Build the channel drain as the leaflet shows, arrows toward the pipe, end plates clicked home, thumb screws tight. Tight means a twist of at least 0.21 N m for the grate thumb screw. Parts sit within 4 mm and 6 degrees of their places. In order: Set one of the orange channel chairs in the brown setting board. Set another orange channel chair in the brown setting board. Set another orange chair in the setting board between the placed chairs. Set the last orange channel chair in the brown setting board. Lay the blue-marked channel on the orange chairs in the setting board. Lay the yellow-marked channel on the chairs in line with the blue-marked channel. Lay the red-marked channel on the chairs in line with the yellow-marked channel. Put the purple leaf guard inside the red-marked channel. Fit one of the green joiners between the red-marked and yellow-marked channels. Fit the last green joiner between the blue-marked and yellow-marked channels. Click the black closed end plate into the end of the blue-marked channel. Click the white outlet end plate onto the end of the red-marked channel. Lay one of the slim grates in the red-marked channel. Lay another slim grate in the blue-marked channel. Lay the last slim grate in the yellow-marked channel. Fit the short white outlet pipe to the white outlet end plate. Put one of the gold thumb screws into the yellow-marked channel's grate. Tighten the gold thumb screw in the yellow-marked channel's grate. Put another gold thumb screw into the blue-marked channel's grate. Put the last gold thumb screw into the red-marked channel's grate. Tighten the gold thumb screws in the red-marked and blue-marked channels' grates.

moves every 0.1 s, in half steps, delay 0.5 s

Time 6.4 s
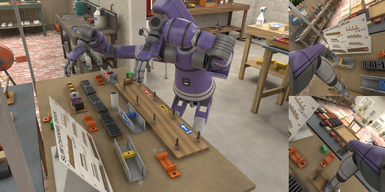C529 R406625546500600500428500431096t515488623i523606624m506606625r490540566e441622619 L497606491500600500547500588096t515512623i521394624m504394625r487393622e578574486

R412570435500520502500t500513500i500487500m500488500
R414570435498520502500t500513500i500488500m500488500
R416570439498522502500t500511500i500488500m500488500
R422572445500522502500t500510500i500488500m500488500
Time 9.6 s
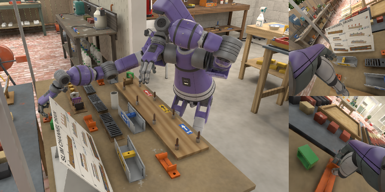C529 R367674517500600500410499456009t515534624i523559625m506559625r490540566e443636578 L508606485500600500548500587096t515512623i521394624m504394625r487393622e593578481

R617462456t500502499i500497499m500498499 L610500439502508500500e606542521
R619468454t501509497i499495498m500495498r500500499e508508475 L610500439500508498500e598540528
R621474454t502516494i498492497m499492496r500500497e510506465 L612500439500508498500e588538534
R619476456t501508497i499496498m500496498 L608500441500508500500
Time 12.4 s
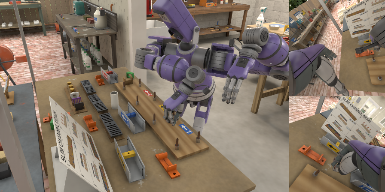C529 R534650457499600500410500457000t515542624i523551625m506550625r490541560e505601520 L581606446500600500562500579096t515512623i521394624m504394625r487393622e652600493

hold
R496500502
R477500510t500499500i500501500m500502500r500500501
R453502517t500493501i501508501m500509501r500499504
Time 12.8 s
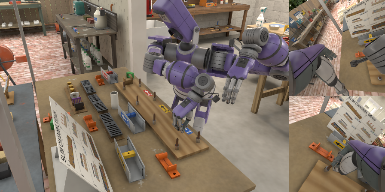C529 R539655455500600500410500456000t515542624i523551625m506550625r490541560e509603519 L581606446500600500562500579096t515512623i521394624m504394625r487393622e652599493

R420502527t500488500i502515501m500513500r500499505
R396502537t500489500i500512500m500511500r500499504e394490531
R385502543e387488543
R381500546r500500501e389488553
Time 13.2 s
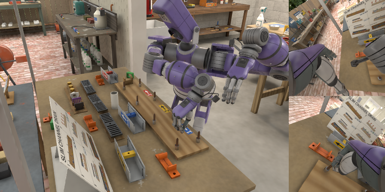C529 R537655456500600500410499456000t515542624i523551625m506551625r490541561e506603519 L581606446500600500562500579096t515512623i521394624m504394625r487393622e652600493

R381500544
R379500544
R383502544
R383502544e421494577
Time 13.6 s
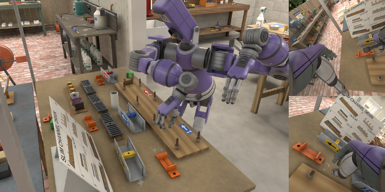C529 R517656463500600499410499456018t515530624i524564625m506564625r490540566e485601526 L581606446500600500562500579096t515512623i521394624m504394625r487393622e652599493

R383502544
R383500544
R385500543
R379500544e451500585
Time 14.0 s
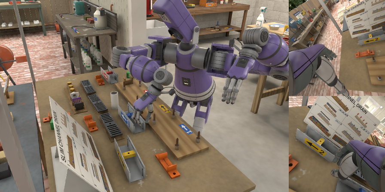C529 R491656472500600499410500456020t515529624i524565625m506564625r490540566e463601540 L581606446500600500562500579096t515512623i521394624m504394625r487393622e652599493

R379500544
R383498544
R381500544
R381502544e479504572
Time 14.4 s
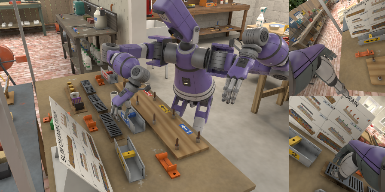C529 R465656482500600500410500456020t515529624i524565625m506564625r490540566e449602557 L581606446500600500562500579096t515512623i521394624m504394625r487393622e652599493

R383502544
R381500544
R381502544
R383502544
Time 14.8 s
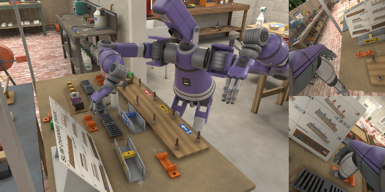C529 R439656491500600500410500456020t515529624i524565625m506564625r490540566e441603575 L581606446500600500562500579096t515512623i521394624m504394625r487393622e652599493

R383504544e496504524
R383504544e499502516
R381504544e501506508
R383508544e499510492
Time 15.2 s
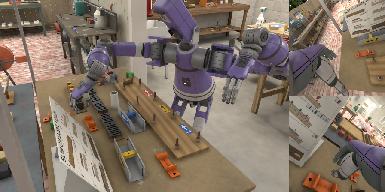C529 R413656500500600500410500456020t515529624i524565625m506564625r490540566e438605587 L581606446500600500562500579096t515512623i521394624m504394625r487393622e652599493

R394512539e501508478
R408514534
R439518520
R469524510
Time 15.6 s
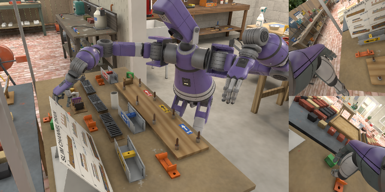C529 R387657510500600500410500456020t515529624i524565625m506564625r490540566e438607591 L581606446500600500562500579096t515512623i521394624m504394625r487393622e652599493

R490514503
R498504500
hold
hold
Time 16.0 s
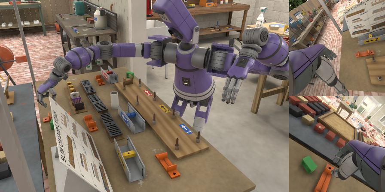C529 R368660517500600500410500456020t515529624i524565625m506564625r490540566e438609585 L581606446500600500562500579096t515512623i521394624m504394625r487393622e652599493

hold
hold
R500522500
R500542500
R502550500
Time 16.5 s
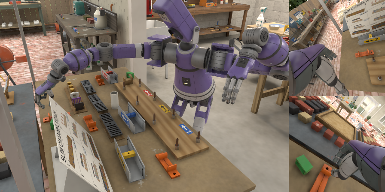C529 R367662517500600500410500456020t515529624i524565625m506564625r490540566e438610584 L581606446500600500562500579096t515512623i521394624m504394625r487393622e652599493

R502550498500502498500
R500542498
R500530500500500500500
R500522502
R500514502
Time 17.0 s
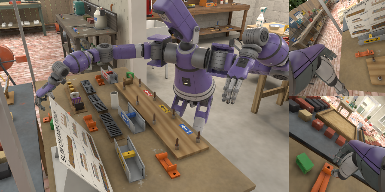C529 R367668517500600500410500456020t515529624i524565625m506564625r490540566e438613584 L581606446500600500562500579096t515512623i521394624m504394625r487393622e652599493

R500506500
hold
hold
hold
